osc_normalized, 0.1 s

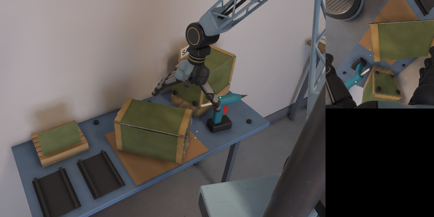R 586 161 281, 2 11 -99, 53 84 10, 152, tips 0 -119 156, 30 118 161, 0 119 160, -30 118 160. Base. Camera -243 426 986, 74 -16 -65, -19 -98 3

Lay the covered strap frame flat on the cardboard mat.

[0.006, 0.009, -0.015, -0.003, 0.018, -0.045, -1.00, 0.000, 0.000, 0.000, 0.000, 0.000, 0.000, 0.000, 0.000, 0.000, 0.000, 0.000, 0.000, 0.000, 0.000, 0.000]
